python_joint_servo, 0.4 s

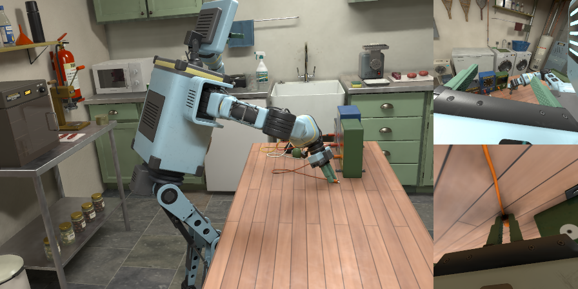R joints 93 77 -95 112 46 -80 114, 432 -514 15, 19 -47 -86, 93 37 0, 14. L joints 104 19 -14 136 -104 85 33, 328 47 565, 41 -91 -7, -91 -41 -9, 110. Torso joints 435. Base. Camera -561 -1629 682, 39 87 -32, 90 -43 -8
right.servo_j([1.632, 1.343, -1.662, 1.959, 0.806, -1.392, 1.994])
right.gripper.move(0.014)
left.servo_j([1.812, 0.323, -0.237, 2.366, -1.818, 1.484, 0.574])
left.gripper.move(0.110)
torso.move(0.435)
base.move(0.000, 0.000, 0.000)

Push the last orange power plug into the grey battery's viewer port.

right.servo_j([1.647, 1.355, -1.645, 1.982, 0.824, -1.416, 1.981])
right.gripper.move(0.000)
left.servo_j([1.813, 0.323, -0.237, 2.365, -1.817, 1.484, 0.574])
